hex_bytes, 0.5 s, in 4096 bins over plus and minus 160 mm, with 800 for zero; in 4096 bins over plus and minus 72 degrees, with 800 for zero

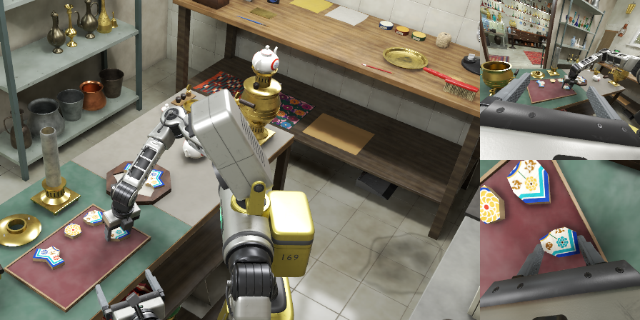R -265 1430 1443, -16 97 19, 78 0 63, 66. L -168 1124 969, -45 7 89, 89 -2 45, 110. Base. Camera 1461, 6 60 79, 100 -9 0

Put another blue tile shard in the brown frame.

9C59655D881A80B8FC7D6800800800800800800000800800800
